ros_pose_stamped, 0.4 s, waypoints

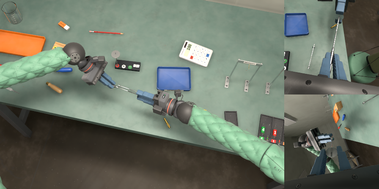R 647 -143 194, 34 93 -14, -18 -8 -98, 26. L 693 -19 183, -24 -67 -70, -94 34 0, 8. Camera 105 -196 1497, 39 3 -92, 8 -100 0
right_pose: {position: {x: 0.6474, y: -0.1427, z: 0.1940}, orientation: {x: -0.733, y: 0.184, z: -0.069, w: 0.652}}
right_gripper: {position: 0.0261}
left_pose: {position: {x: 0.6926, y: -0.0188, z: 0.1830}, orientation: {x: 0.529, y: -0.756, z: 0.220, w: 0.316}}
left_gripper: {position: 0.0077}

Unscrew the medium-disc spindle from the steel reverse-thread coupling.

right_pose: {position: {x: 0.6475, y: -0.1429, z: 0.1935}, orientation: {x: -0.582, y: 0.487, z: 0.222, w: 0.613}}
right_gripper: {position: 0.0220}
left_pose: {position: {x: 0.6928, y: -0.0183, z: 0.1831}, orientation: {x: 0.530, y: -0.756, z: 0.220, w: 0.315}}
left_gripper: {position: 0.0000}
